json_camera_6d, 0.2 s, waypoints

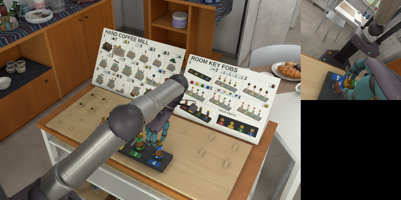R 32 161 1155, 0 79 61, -71 43 -55, 29, tips 15 25 125, 24 69 125, 6 69 125, -10 40 66, -21 39 60. Base. Camera 1783, -1 -79 -61
{"arm": {"position": [0.032, 0.161, 1.155], "rotation": [0.701, 0.434, -0.566, -0.713, 0.431, -0.553], "gripper": 0.029, "thumb": [0.015, 0.025, 0.125], "index": [0.024, 0.069, 0.125], "middle": [0.006, 0.069, 0.125], "ring": [-0.010, 0.040, 0.066], "little": [-0.021, 0.039, 0.060]}, "base": [0.000, 0.000, 0.000]}

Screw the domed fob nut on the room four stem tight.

{"arm": {"position": [0.032, 0.161, 1.155], "rotation": [0.700, 0.431, -0.569, -0.714, 0.431, -0.552], "gripper": 0.024, "thumb": [0.015, 0.031, 0.124], "index": [0.024, 0.065, 0.125], "middle": [0.006, 0.065, 0.125], "ring": [-0.010, 0.041, 0.065], "little": [-0.022, 0.039, 0.060]}, "base": [0.000, 0.000, 0.000]}
